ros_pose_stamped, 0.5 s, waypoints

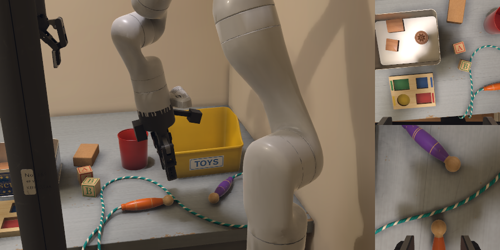R 385 -170 102, 3 -17 -98, -98 -18 0, 48. L 447 106 329, 0 0 -100, 0 -100 0, 85. Camera -561 -141 589, 92 -7 -38, -8 -100 -1
right_pose: {position: {x: 0.3853, y: -0.1702, z: 0.1020}, orientation: {x: 0.765, y: -0.638, z: 0.066, w: 0.056}}
right_gripper: {position: 0.0480}
left_pose: {position: {x: 0.4473, y: 0.1064, z: 0.3292}, orientation: {x: -1.000, y: 0.000, z: 0.000, w: 0.001}}
left_gripper: {position: 0.0854}

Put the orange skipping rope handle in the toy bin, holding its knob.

right_pose: {position: {x: 0.3841, y: -0.1650, z: 0.1012}, orientation: {x: 0.763, y: -0.640, z: 0.068, w: 0.056}}
left_pose: {position: {x: 0.4473, y: 0.1065, z: 0.3293}, orientation: {x: -1.000, y: 0.000, z: 0.000, w: 0.000}}
